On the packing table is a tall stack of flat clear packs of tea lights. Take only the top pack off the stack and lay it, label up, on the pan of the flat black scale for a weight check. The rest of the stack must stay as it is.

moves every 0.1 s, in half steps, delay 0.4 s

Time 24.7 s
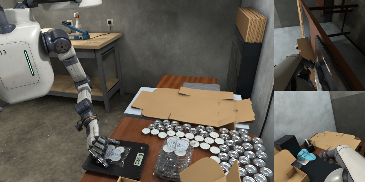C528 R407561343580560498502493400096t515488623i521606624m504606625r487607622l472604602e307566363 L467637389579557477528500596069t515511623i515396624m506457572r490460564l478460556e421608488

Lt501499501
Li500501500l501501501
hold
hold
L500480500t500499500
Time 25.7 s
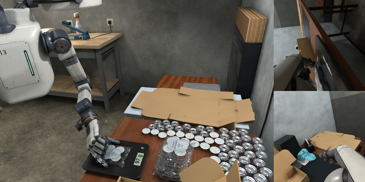C528 R407561343580560498502493400096t515488623i521606624m504606625r487607622l472604602e307566363 L467636389579558477528500596072t515512623i515395623m506457574r490460566l479461560e422608488

L446454515497500487500e472494519
L452472513496500491500e482492519
L474488507e489494512
L491496502e497498504
hold
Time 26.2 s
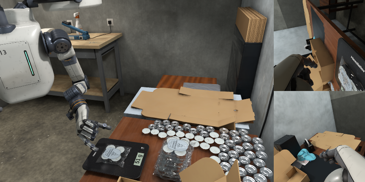C528 R407561343580560498502493400096t515488623i521606624m504606625r487607622l472604602e307566363 L459617392584549476528499596071t515512623i515394623m506457574r490460566l479461560e417608489

hold
hold
L500500500500500498500
hold
hold
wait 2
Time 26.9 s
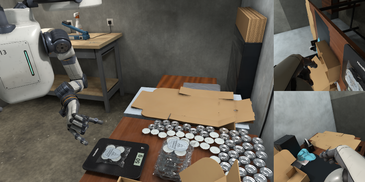C528 R407561343580560498502493400096t515488623i521606624m504606625r487607622l472604602e307566363 L453613393586546475528500596071t515512623i515394623m506457574r490460566l479461560e415607492

hold
hold
hold
hold
hold
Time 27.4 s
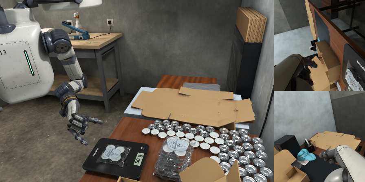C528 R407561343580560498502493400096t515488623i521606624m504606625r487607622l472604602e307566363 L453613393586545476528500596071t515512623i515394623m506457574r490460566l479461560e414607492

hold
hold
hold
hold
hold
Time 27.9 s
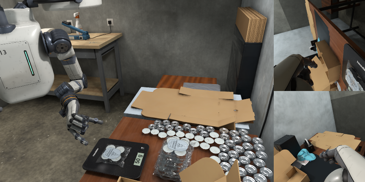C528 R407561343580560498502493400096t515488623i521606624m504606625r487607622l472604602e307566363 L453613393586545476528500596071t515512623i515394623m506457574r490460566l479461560e414607492

done
